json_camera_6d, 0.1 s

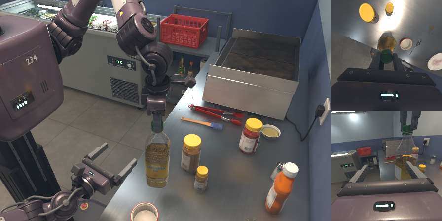R -148 138 769, 55 -51 66, 83 35 -43, 110. L -23 38 735, -1 78 62, -6 62 -78, 35. Camera 1693, 1 -79 -62
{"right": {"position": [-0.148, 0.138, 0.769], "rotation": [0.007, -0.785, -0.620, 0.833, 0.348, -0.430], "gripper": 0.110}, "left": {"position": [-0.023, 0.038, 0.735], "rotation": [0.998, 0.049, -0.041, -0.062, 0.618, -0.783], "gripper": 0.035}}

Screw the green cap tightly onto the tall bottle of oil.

{"right": {"position": [-0.148, 0.138, 0.768], "rotation": [0.006, -0.785, -0.620, 0.833, 0.347, -0.431], "gripper": 0.110}, "left": {"position": [0.017, 0.053, 0.729], "rotation": [0.998, -0.036, 0.054, 0.065, 0.621, -0.782], "gripper": 0.026}}
